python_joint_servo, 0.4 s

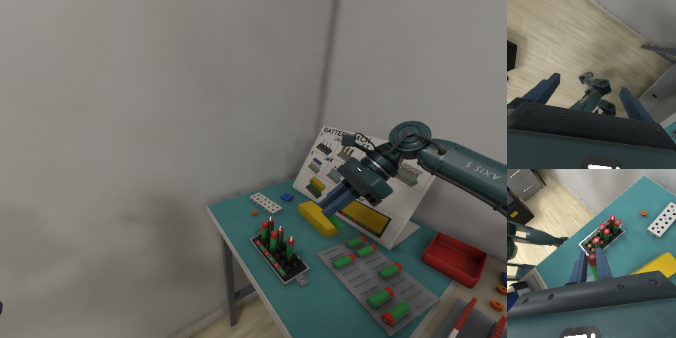R joints 89 31 -74 76 -59 83 -58, 511 -53 181, -17 64 -75, 96 26 1, 17. L joints 82 135 -66 135 -73 99 -118, 141 469 140, 0 0 -100, 87 -50 0, 110. Torso joints 284. Base. Head 14 25. Camera 119 22 446, 88 22 -42, 24 -97 0
right.servo_j([1.554, 0.545, -1.286, 1.330, -1.036, 1.456, -1.018])
right.gripper.move(0.017)
left.servo_j([1.439, 2.359, -1.152, 2.353, -1.273, 1.736, -2.057])
left.gripper.move(0.110)
torso.move(0.284)
base.move(0.000, 0.000, 0.000)
head.move(0.245, 0.433)

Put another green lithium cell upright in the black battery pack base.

right.servo_j([1.443, 0.554, -1.230, 1.346, -0.905, 1.334, -1.081])
right.gripper.move(0.009)
